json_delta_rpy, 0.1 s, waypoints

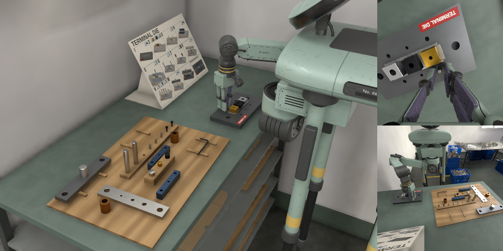R 518 -204 895, 0 -1 -100, 39 92 -1, 18. Base. Camera -77 1091 1707, 43 -72 -54, -86 -51 1

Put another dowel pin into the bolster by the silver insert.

{"arm": {"position": {"x": 0.0, "y": 0.0, "z": 3.6}, "rotation": {"roll": 0.3, "pitch": -0.4, "yaw": -0.5}}, "base": {"forward": -0.5, "left": 0.0, "turn_left": 0.0}}
